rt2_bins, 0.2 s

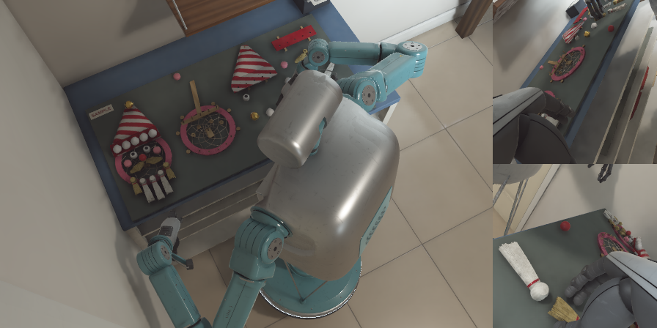R 298 -304 31, 1 0 -100, 36 93 0, 33, tips 15 23 124, 24 71 126, 6 71 125. L 330 309 107, 0 0 -100, -50 87 0, 96, tips 15 12 123, 21 -106 124, 4 -106 125. Base. Camera -78 497 1553, 23 -32 -92, -84 -55 -2

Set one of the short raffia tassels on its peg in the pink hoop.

0 128 128 121 128 128 128 168 128 128 128 128 128 128 128 128 128 128 128 128 128 128 128 0 128 128 128 128 128 128 128 128 128 128 128 128
